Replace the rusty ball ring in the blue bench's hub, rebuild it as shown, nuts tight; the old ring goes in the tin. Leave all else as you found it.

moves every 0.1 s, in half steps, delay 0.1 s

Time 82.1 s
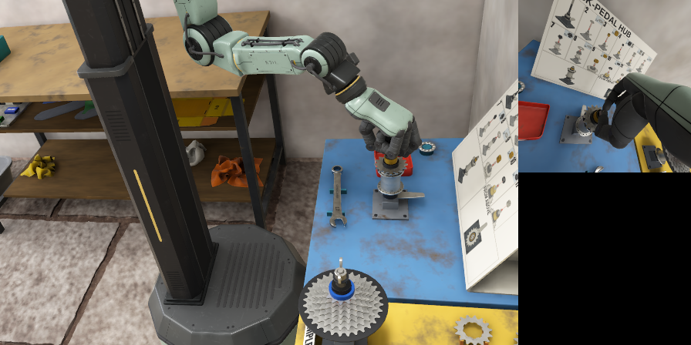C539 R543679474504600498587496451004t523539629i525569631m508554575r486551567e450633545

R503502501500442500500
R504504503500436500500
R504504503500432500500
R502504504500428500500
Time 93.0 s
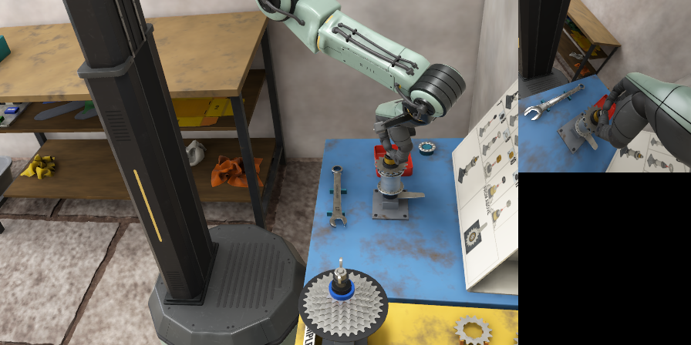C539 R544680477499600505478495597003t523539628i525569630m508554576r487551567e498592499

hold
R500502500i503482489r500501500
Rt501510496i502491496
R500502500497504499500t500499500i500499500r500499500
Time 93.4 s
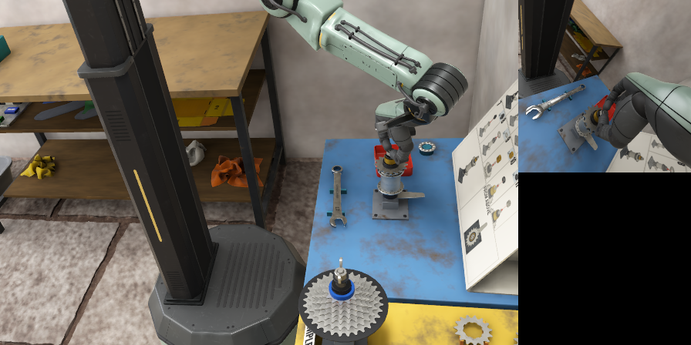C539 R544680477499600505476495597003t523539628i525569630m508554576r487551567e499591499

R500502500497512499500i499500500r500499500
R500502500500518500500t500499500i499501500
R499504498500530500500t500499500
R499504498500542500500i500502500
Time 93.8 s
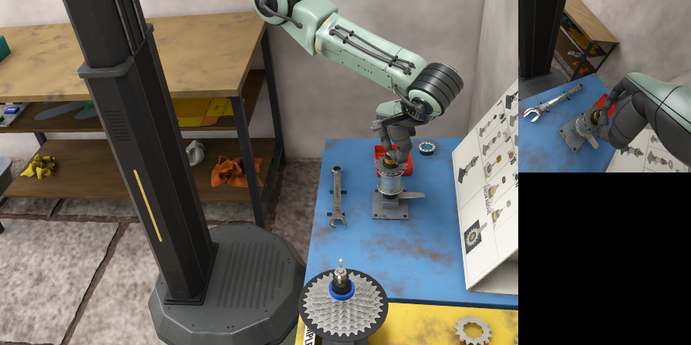C539 R544679477499600504484496599005t523538628i525570631m508554576r487551567e497595500

R500504500500556500500t500494501i499506499m500500501r500500501
R501502497499566498500i499508499m500499506r500498506
R499502498499572498500t500496500i499506500m500500507r500497508
R499500498501576497500t500501500m500500507r500497508
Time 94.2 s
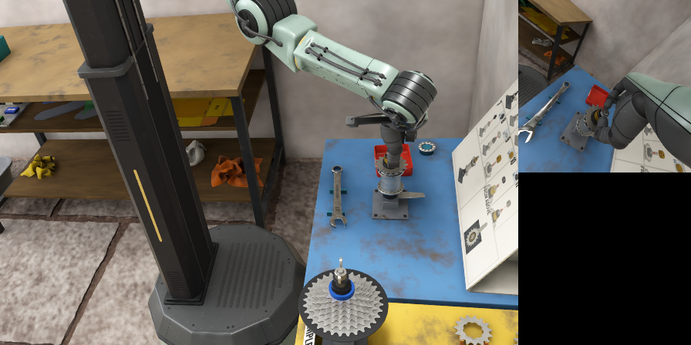C539 R545680476500600504524496597012t523533629i524576630m508553578r487550569e485607505

R499502498501578497500t500503500i500500501m500500507r500500506
R498502496499578498500t500503500m500499506r500501504
R499500498499576498500i500499500r500501503
R499498498499576498500
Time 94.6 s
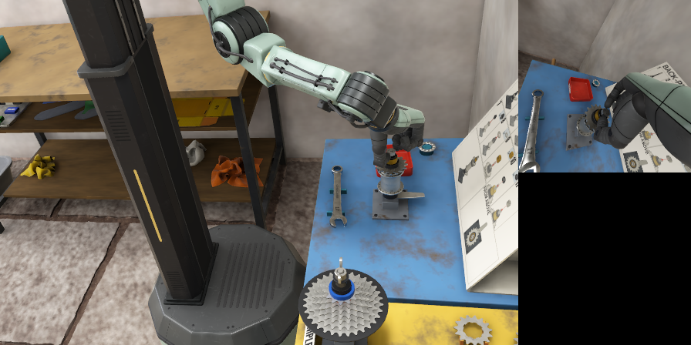C539 R544681475503600503578496562012t523535629i524578631m508552588r487549578e467623520

R499500498499578498500
R497500499499578498500
R497500499499574498500
R497500499499570498500
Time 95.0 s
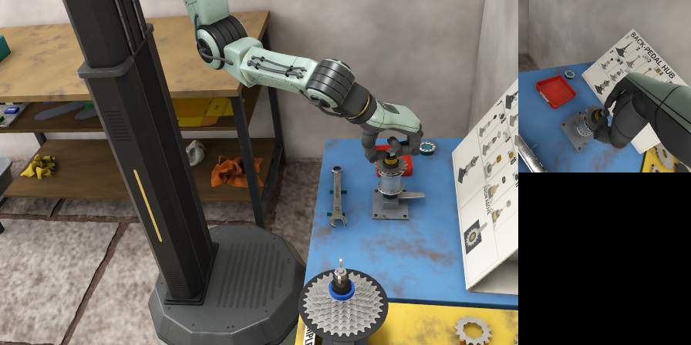C539 R544680475504600501599496516011t523535629i524578631m508552589r487549579e459629531

R497500499498566501500
R498500501498560501500
R500498500499556498500
R500498500497556499500
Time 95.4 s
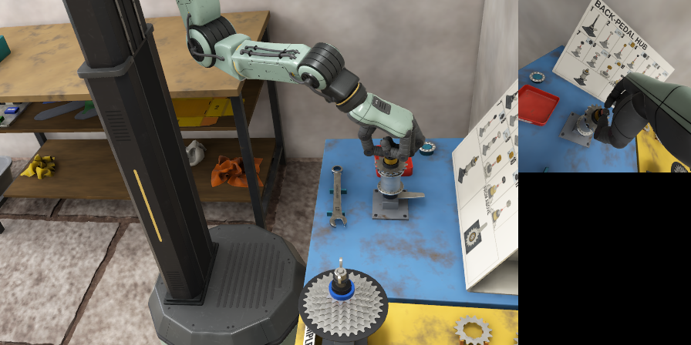C539 R543681475504600499594496466011t523535629i524578631m508552589r487549579e452633542

R498500501498554501500
R498500501498552501500
R498500501498554501500
R498500501500554500500
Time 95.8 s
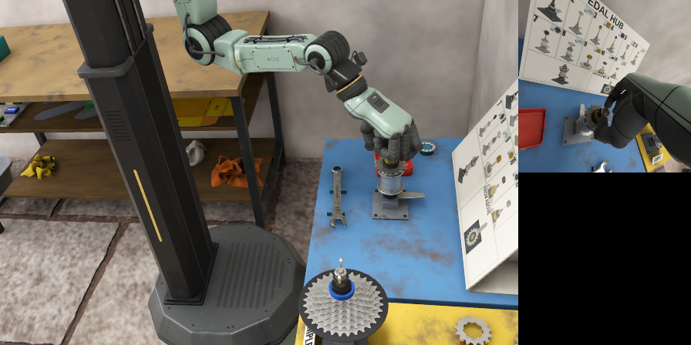C539 R543680475503600497572496431011t523535629i524578631m508552589r487549579e449633547

R499500503500556500500
R501500502498558501500
R501500502498560501500
R499500503500564500500
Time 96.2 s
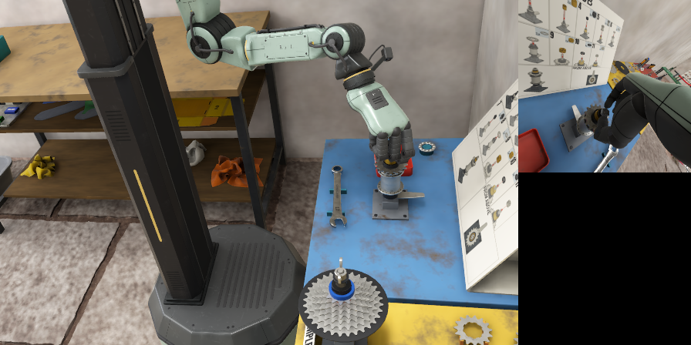C539 R543680475502600496531495405011t523535629i524578631m508552589r487549579e455633547

R499500503501568502500
R499500503501574502500
R502500504501576502500
R502500504501576502500
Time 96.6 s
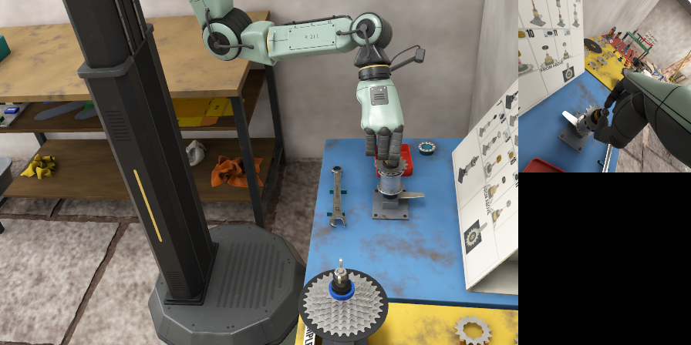C539 R542680475500600495478495403011t523535629i524578631m508552589r487549579e468629543

R502500504503576501500
R500500504503570501500
R499500503504560503500
R501498502504546503500
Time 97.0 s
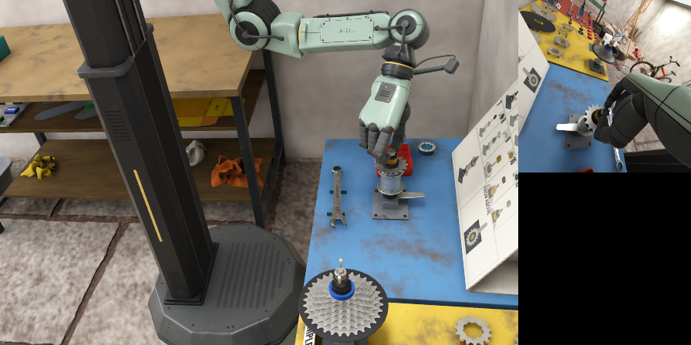C539 R542680476498600496435496424011t523535629i524578631m508552589r487549579e481623538

R501498502501530502500
R498500501501516502500
hold
R500500500502502499500
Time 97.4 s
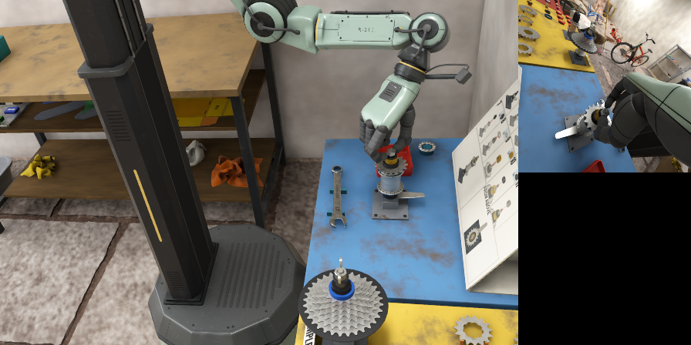C539 R542680476496600497418495443011t523535629i524578631m508552589r487549579e489618534

hold
R500500500500500500500
Rt499502500i500496500
R500500500500498500500t499504500i500495500
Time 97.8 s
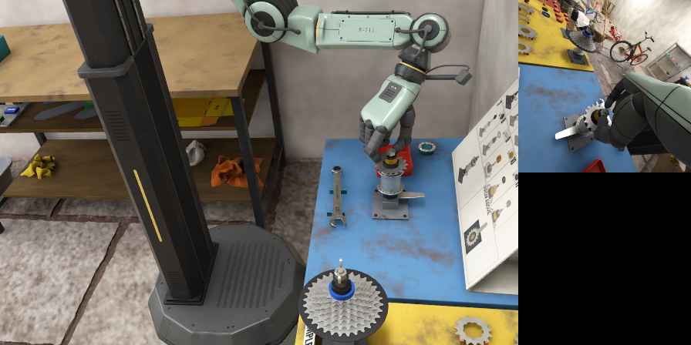C539 R542680476496600497417496444010t522535629i524577631m508552589r487549579e489618534

Rt500504500
R500498500500498500500i500495500
R500498500500498500500t500498499i500495500
R500498500500496500500t500498499i500499500
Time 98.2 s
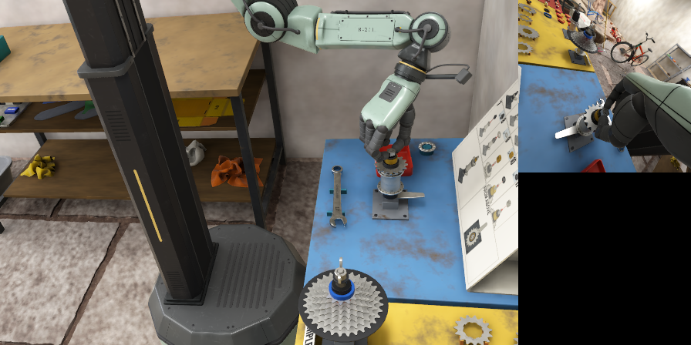C539 R542680476496600497418496443006t522537630i524572631m508552589r487549579e489618534

R500498500500492500500t501507496i501493496m500500499r500500499
R500498500500484500500t502516493i503486491m500500496r500500496
R500498500500472500500t503521490i504482488
R499498498500460500500t502515493i503486492m500500496r500500496
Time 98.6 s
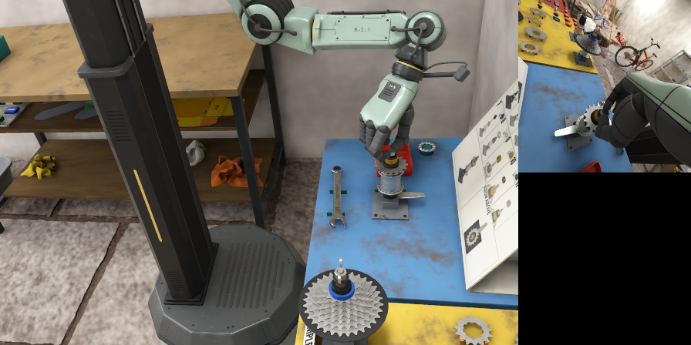C539 R542680476496600497424496435002t523539627i524569630m508552587r487549577e487620535

R499498498500446500500t500512495i502488494m500500496r500500497
R498498496499434498500t500510496i502489495m500500496r500500497
R500498496499426498500t499509496i501490495m500500496r500501497
R500498496499424498500i502490495m500500496r500501497
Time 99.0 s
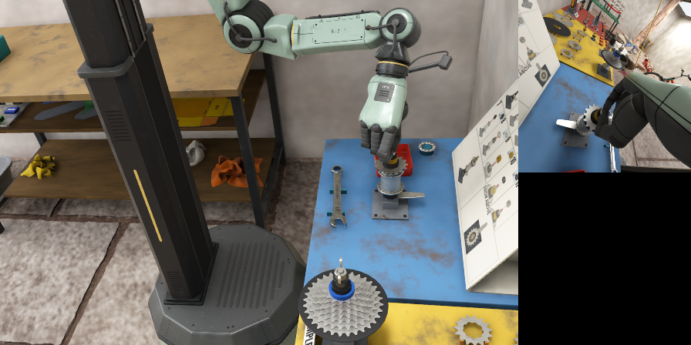C539 R542680476498600496459496409002t524540628i524570630m508552582r487549573e475626540

R501500497499424498500t499512495i502488493m500500496r500501497
R501500497499426498500t499508496i502491495m500500497r500501497
R501500497500430500500t499509496i502490495m500501497r500501497
R503500496500434500500
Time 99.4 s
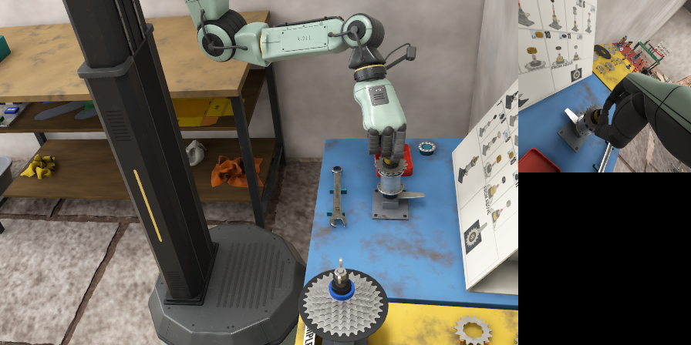C539 R542680475500600496515496401003t524539628i524570631m508552577r487550569e459632546

R504500498499438498500t499512494i502488493m500502499r500501498
R502500499499442498500t500514493i503486492
R502500499499444498500t499511495i502489494m500501499r500501499
R502500499502446499500t499508496i502491495
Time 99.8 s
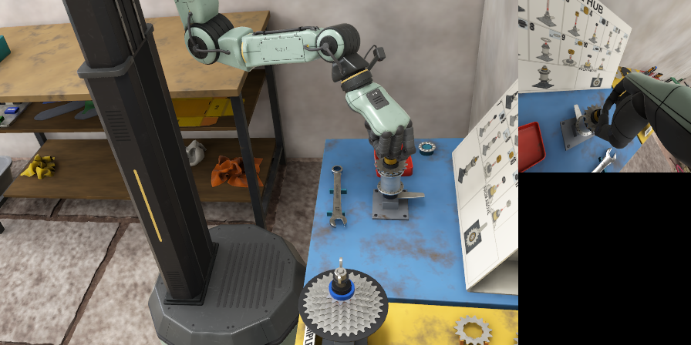C539 R543680475503600496562495421003t524540628i524570631m508554576r487552567e450633548

R503500501502446499500t499508497
R503500501500446500500
R503500501500444500500m500500501
R503500501500442500500
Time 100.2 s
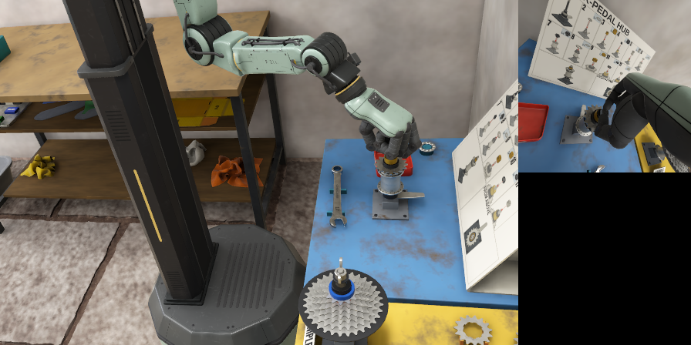C539 R543680474504600498588496453004t524539628i524570631m508554575r487552567e450633545

R503500501500442500500
R503500501500440500500
R504500503500436500500
R504500503501430502500t499511495i502489494r500500501
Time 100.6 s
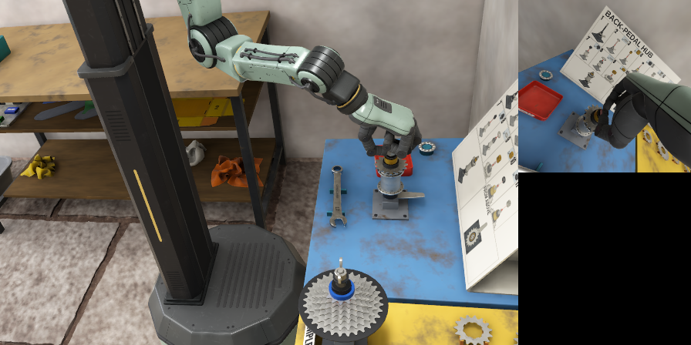C539 R544680475505600499599495491004t524539628i524570631m508555576r487552567e454632539

R504500503501426502500t499510495i502490494
R502500504503426501500
R502500504502424499500t499512494i502488493
R502500504500422500500t499514494i503486492
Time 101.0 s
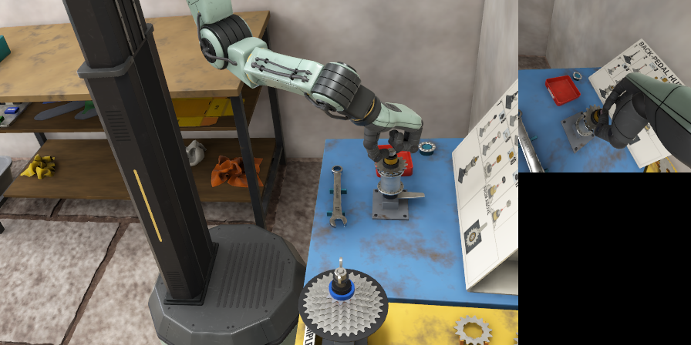C539 R544680475504600502589495544004t523539628i524569630m508555576r487552568e462627525

R502498504501424502500t499516493i503484491
R502498504501424502500t500514494i503486492r500500499
R502500504498424501500t503515493i501485491
R499500503498426501500t505517492i499485490
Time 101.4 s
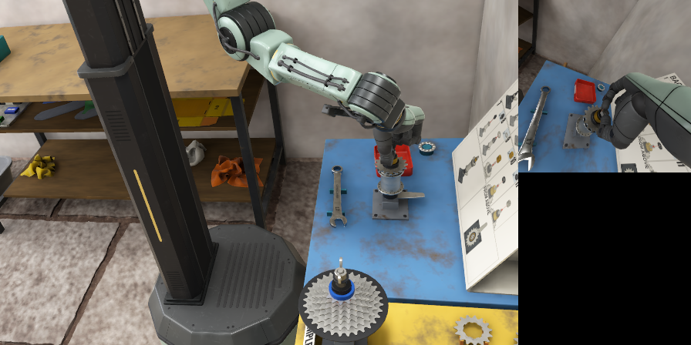C539 R545680476502600504543495590002t519540627i526568630m508555576r487552567e479613508

R499496503500424500500t505520491i502482489
R501494502501430502500t505520490
R501496502499440503500
R499496503498454501500
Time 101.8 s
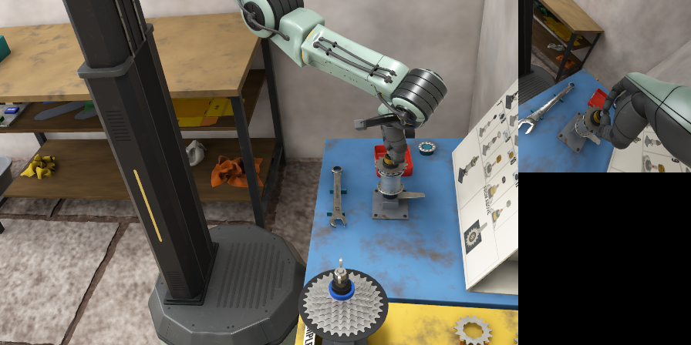C539 R544679476500600505497495600002t519540627i526568630m508555576r487552567e491601502

R499496503498468501500
R500496500498482501500
R500498500
Rt505518491i502483490
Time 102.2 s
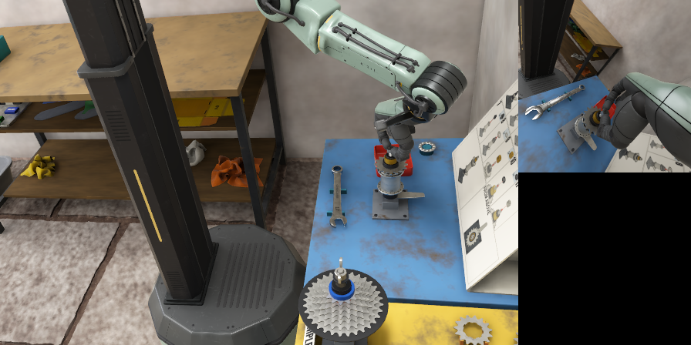C539 R544678477499600505476495597002t520540627i526568630m508555576r487552567e498593500

Rt505514494i502487493m500500499
Rt504510496i500491495m500500498r500501499
Rt504508497i499493496m500500499
Rt503507497
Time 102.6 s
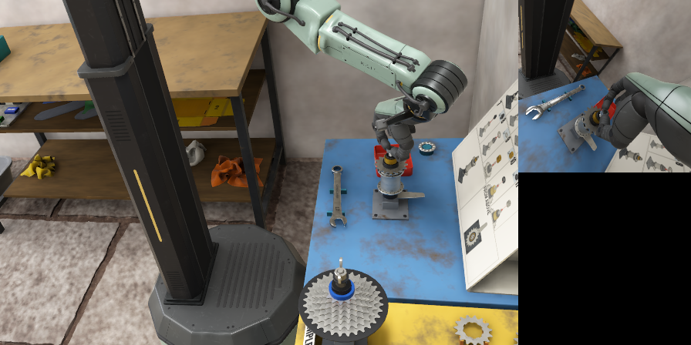C539 R544678477499600505476495597003t521540628i525569630m508555574r487553566e498593500

R500500500500512500500t503506498i501494497m500500501r500499501
R500500500500526500500t502505499i501495498
R499500498500540500500
R498500496500550500500t501505499i500496498
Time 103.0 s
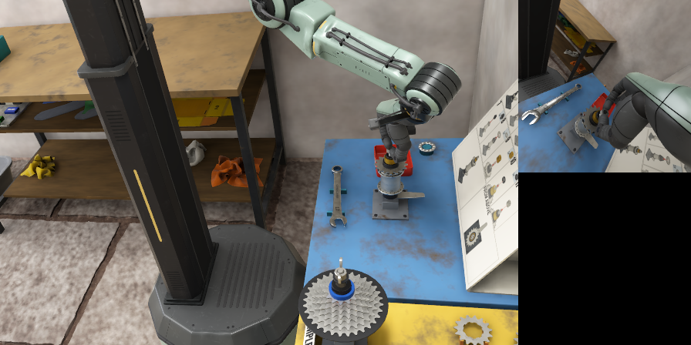C539 R544678477499600505495495600004t523539628i525569631m508555575r487552567e493599502

R499498498499556498500t501506498
R499498498499558498500t501506497i501495497
R499498498500558500500i501494497
R499498498500558500500t501507497
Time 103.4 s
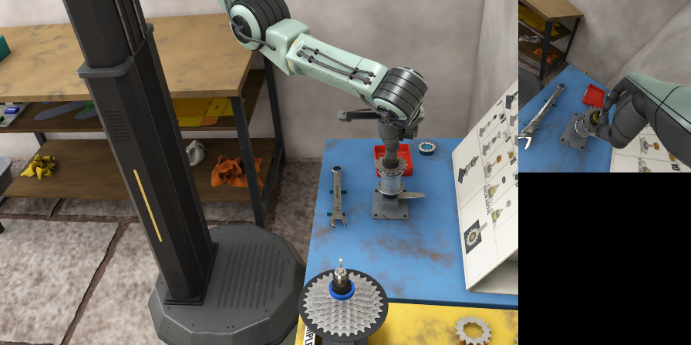C539 R544678476501600504532496595004t523539628i524570631m508555575r487552567e484608506

R499500498499558498500i501493496
R500500500499558498500
R500498500502550499500
R499498498502540499500i501494497
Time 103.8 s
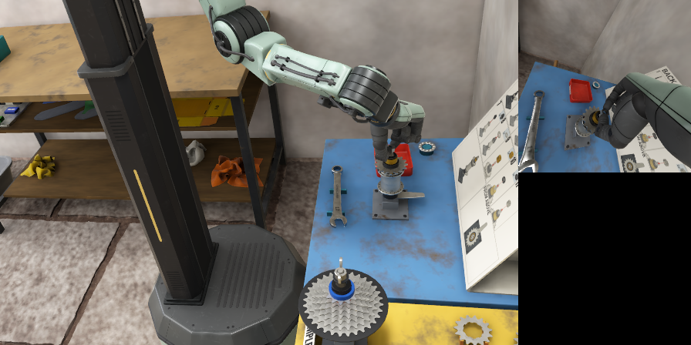C539 R544678476503600503569496572004t523539628i524569630m508555575r487552567e472619514

R502496499499524498500
R500490500
R499480494500508500500t501505498i501495498
R496474484500516500500t500503499i500497499
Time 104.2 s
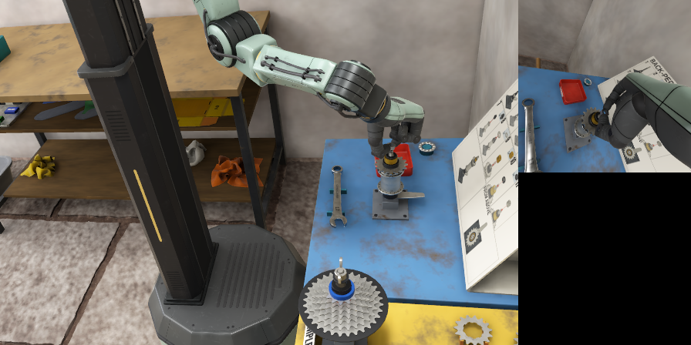C539 R544676475504600503580495560004t523539628i524570630m508555575r487552567e468623519

R493480472500530500500t500502499i500498499m500499501r500500501
R489490461500544500500m500499502r500499502
R488498454500552500500i501497498m500499503
R489500452500554500500t501504499i501496498m500500501
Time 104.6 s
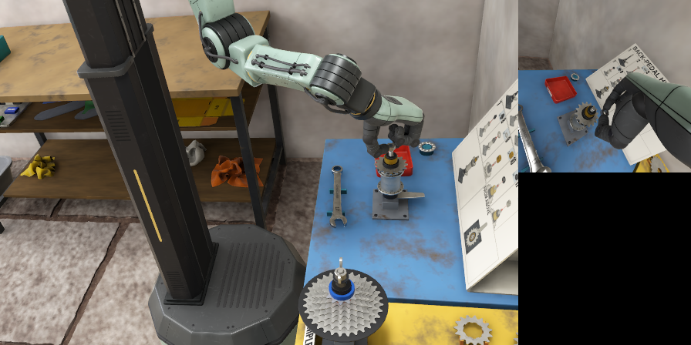C539 R543672468504600502593495537004t523538628i524570631m508554576r487551568e464624520

R488500450500556500500t501505499i501495498r500501500
R488500450498554501500t501506498m500501499r500501499
R490502458498548501500i501494497m500500499
R492508466497540499500t501507497i501493497m500500499
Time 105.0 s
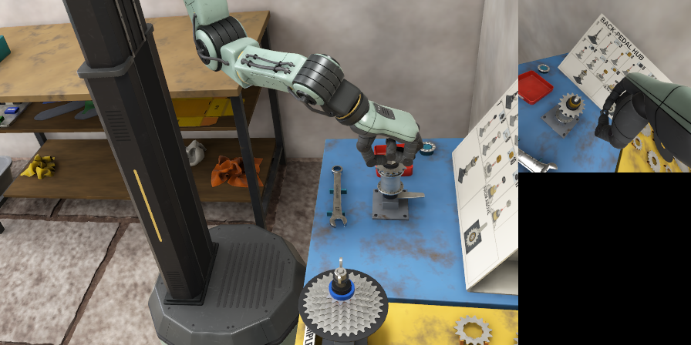C539 R540672457504600501600496496004t523539628i524570631m508554577r487552568e460626523

R496528473497530499500
R496552479498522501500i501493497
R498576487498514501500t500507497
R499594494498508501500
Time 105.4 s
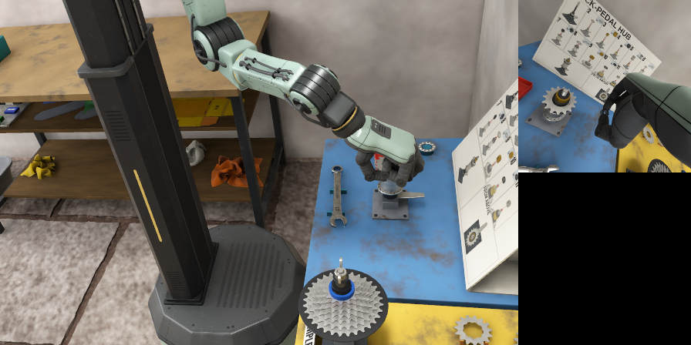C539 R539683451504600499597496474004t523539628i524570631m508554576r487552568e458628526

R499604498
R500604500
R498598501
R498588501
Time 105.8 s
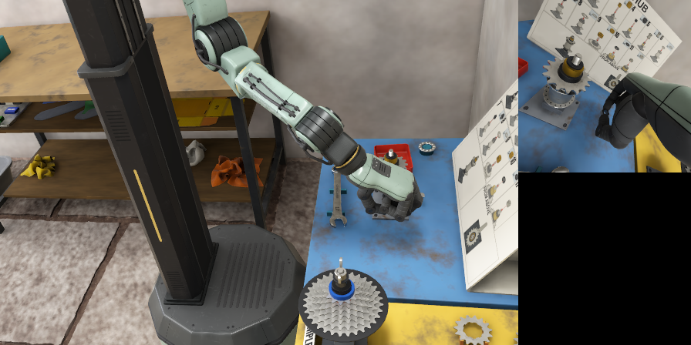C539 R539705451504600499596496473003t522539628i524570631m508554576r487552568e460627524

R498564501
R499540503
R501524502
R501516502t501506498r500500499
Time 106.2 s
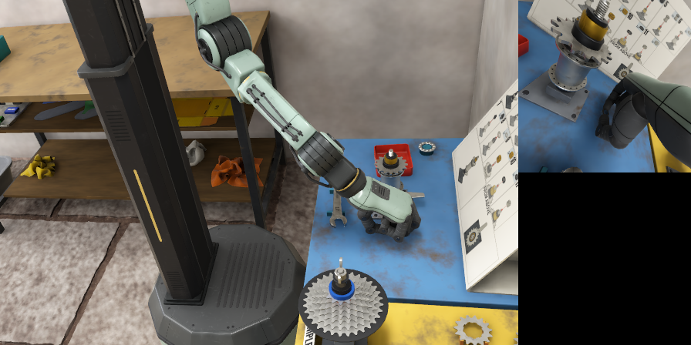C539 R539715451504600499596496473003t522539628i524570631m508554576r487552568e462625520

Rt501504499i501496498m500500499
R500502500t501503499m500500501r500500501
Rr500499502
Rm500500502
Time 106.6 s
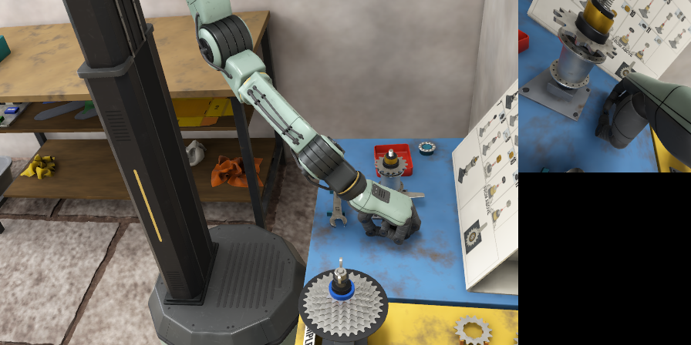C539 R539716451504600499596496473004t522539628i524570631m508554576r487552568e462625520

Rt500503499i500497499
Rt500501500i500499500m500500499
Rt500499500i500501500m500500499r500501499
hold
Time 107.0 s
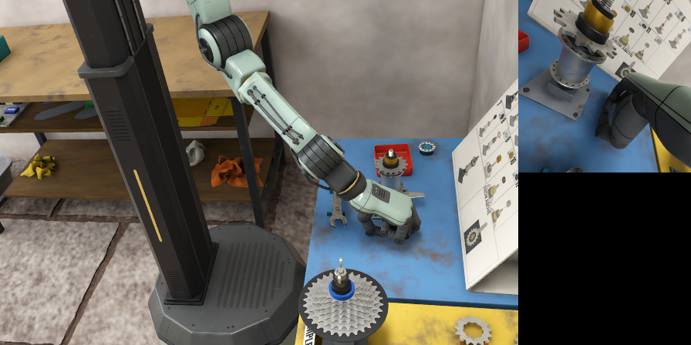C539 R539716451504600499596496473005t522538629i524570631m508554577r487551569e462625520

Rt500499500i500501500
Rt500499500i500501500
Rt500497500i499503500
Rt500493500i499509500m500499503r500499503
Rt500490500i498513499m500499507r500498506
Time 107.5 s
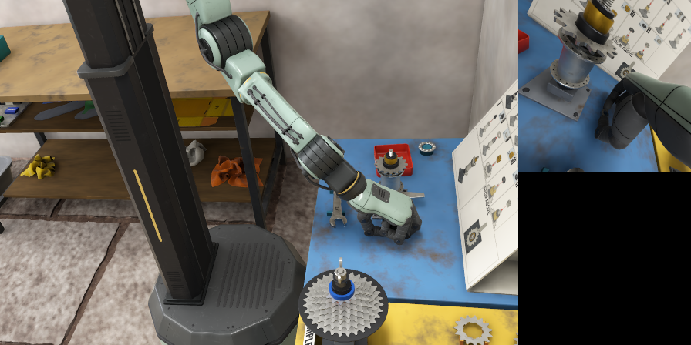C539 R539716451504600499596496473009t522535628i524573631m508554577r487552568e462625520

Rt500490500m500498509r500499506
Rt500493500i499504500m499500507r500499506
Ri500499500m499500506r500499506
Rt500499500
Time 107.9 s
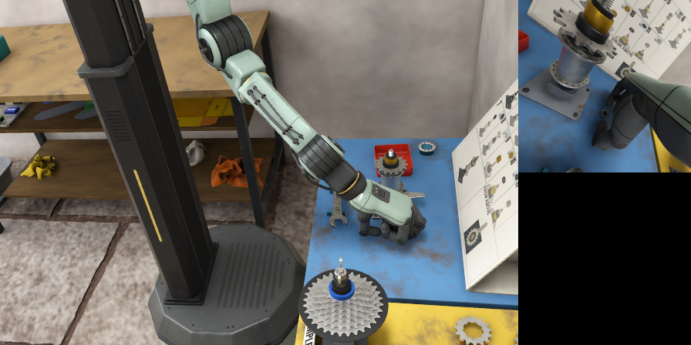C539 R539716451504600499596496473024t522525628i523584630m508552586r487550576e463625520

Rt500500501r500499503
Rt500501501m500500501
Rt500502500
Rt500503500
hold
Rt500502500
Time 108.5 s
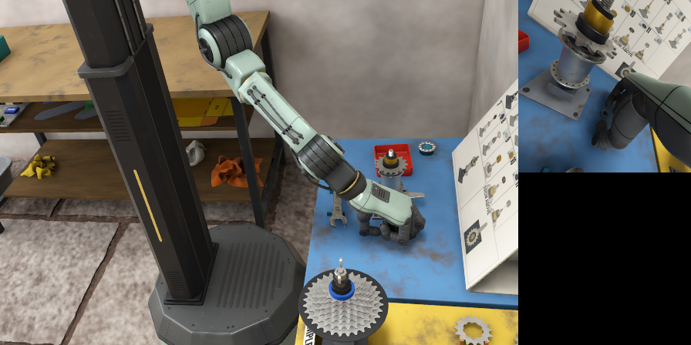C539 R539716451504600499596496473022t522526628i523582630m508552589r487548580e462625520

hold
R500498500t500501500
R500480500
R500456500t500501500
R500430500t500502500
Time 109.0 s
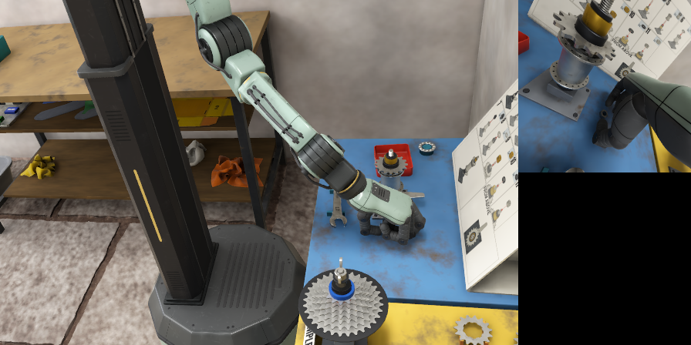C539 R539715451504600499596496473020t522529628i523582630m508552589r487548580e462625521

R500408500
R500398500
R501396502502502499500
R502400504503508501500
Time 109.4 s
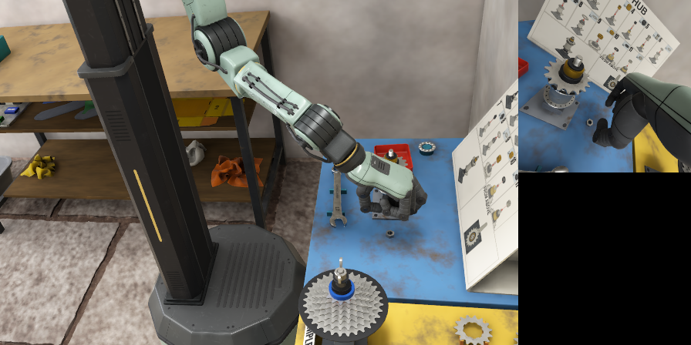C539 R539696451504600498596495473018t522530628i523582630m508552589r487548580e458628526

R503406505501514502500
R501428511500522500500
R502452517500530500500
R504476521503542501500
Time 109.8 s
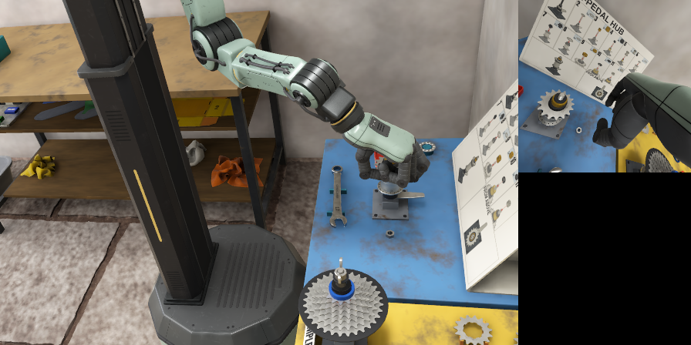C539 R539676452504600498593495463018t522530628i523582630m508552589r487548580e457629530

R505492524503550501500
R506498526500554500500
R504500527498554501500
R504500525498552501500
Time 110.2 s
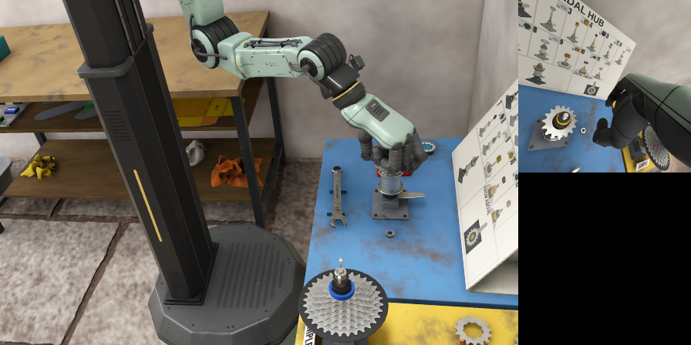C539 R540673458503600497570496428018t522530628i523582630m508552589r487548580e455632540

R505500524500552500500
R505502524500554500500
R504502527500556500500
R504500527501558502500
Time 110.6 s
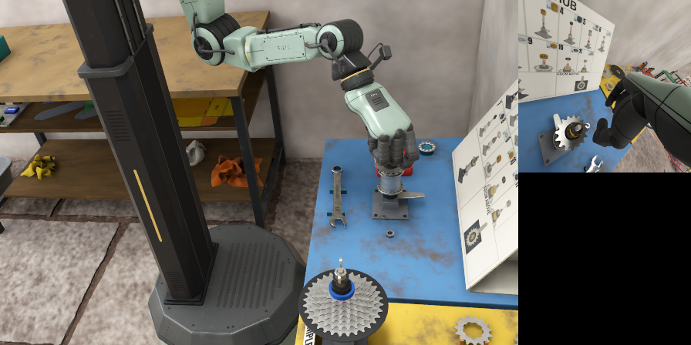C539 R541673464502600496535495406018t522530628i523582630m508552589r487548580e457632543

R505500529501560502500
R505500529500560500500
R505502529501560502500
R505500529503560501500
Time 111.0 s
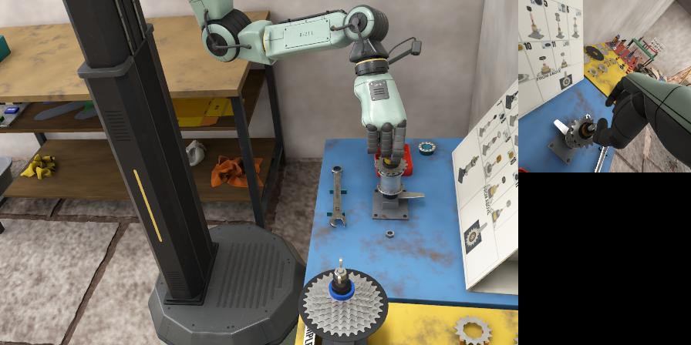C539 R541673469501600495496495400018t522530628i523582630m508552589r487548580e463630543

R504500527503560501500
R504504522503560501500
R504510516501554502500
R503518510501550502500
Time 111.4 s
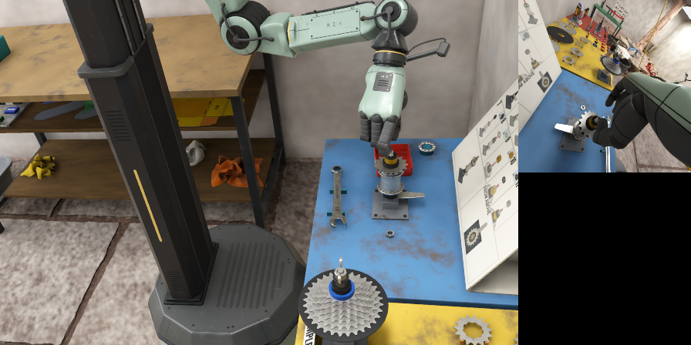C539 R542673475499600496447496415018t522530628i523582630m508552589r487548580e478625539

R503526505503552501500
R503528501503554501500
R500524500503546501500
R500520500502534499500
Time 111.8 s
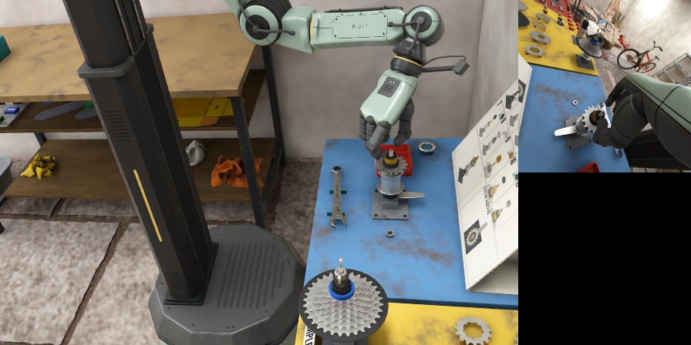C539 R543678476497600497421495438018t522530628i523582630m508552589r487548580e487619535

R500522500502518499500
R498522501
R500512500500500500500
R500504500
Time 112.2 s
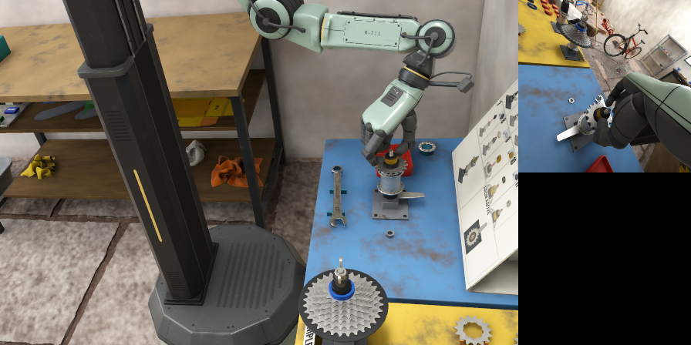C539 R542684476496600498412496452018t522530628i523582630m508552589r487548580e492615532

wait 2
Rt500501500i500498500
Rt500504500i501495500
R501500502500498500500
Rt500504500i501495500
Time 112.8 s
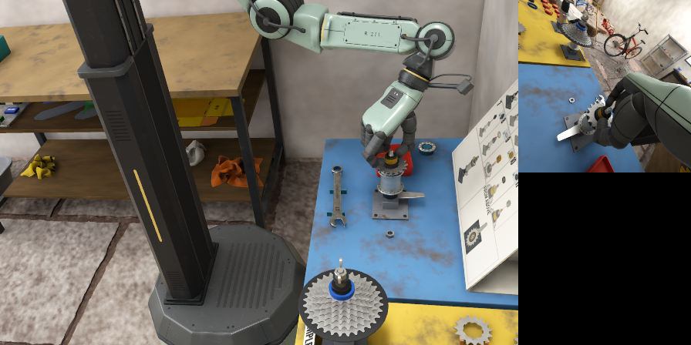C539 R542684476496600498412496452016t522531628i523581630m508552589r487548580e492615532

R504500500i500495500
R508500503500498500500t500497500i499500500
R511500504t500506497i501492496m500500499r500500498
R511500504500498500500t501515493i503483491m500500496r500500496
